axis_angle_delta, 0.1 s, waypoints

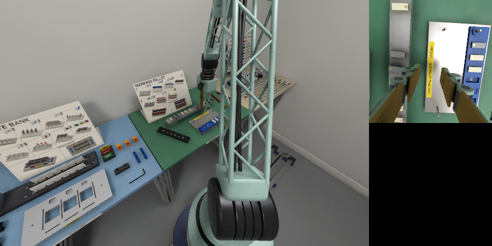R 590 -417 94, -2 0 -100, -100 4 2, 45. Camera 45 162 717, 56 -41 -72, -59 -81 0

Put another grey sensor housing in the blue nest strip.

position: 7.1 0.4 -0.5; rotation: -0.11 -0.64 -0.76 1.7; gripper: 4.4
